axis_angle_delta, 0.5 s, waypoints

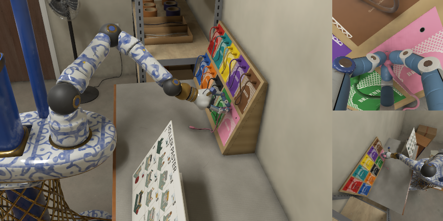R 715 85 174, 90 -7 -43, -42 -41 -81, 7, tips 0 -11 145, 10 5 146, -11 5 146. Base. Camera 326 -1026 963, 10 81 -57, 99 -12 -1

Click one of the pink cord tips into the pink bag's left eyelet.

position: 0.5 0.0 -0.2; rotation: -0.06 0.91 -0.40 0.9; gripper: 0.0; thumb: 0.0 0.8 -0.4; index: -1.5 -0.7 -0.9; middle: 1.4 -0.7 -0.9
base: 0.0 -0.1 0.0
